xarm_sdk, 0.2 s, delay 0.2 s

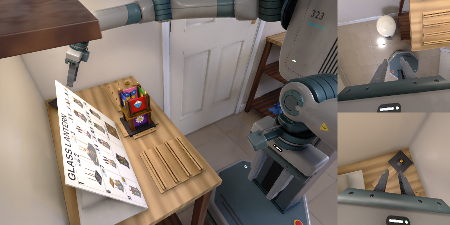R 766 -599 154, 40 -15 -90, -38 -93 -1, 36. L 407 140 178, 0 0 -100, 6 -100 0, 46. Base. Camera 719 265 630, -33 -67 -66, -90 45 -1
right.set_servo_cartesian([766.2, -598.9, 154.1, -179.5, -25.3, -22.3])
right.set_gripper_position(237)
left.set_servo_cartesian([406.6, 140.1, 178.2, -179.7, 0.0, 3.7])
left.set_gripper_position(302)
base.move(0.0, 0.0, 0.0)

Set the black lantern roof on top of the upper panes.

right.set_servo_cartesian([830.7, -661.4, 113.6, -179.9, -34.3, -30.5])
left.set_servo_cartesian([406.6, 140.2, 178.2, -179.7, 0.1, 3.7])
base.move(0.0, 0.1, 0.0)
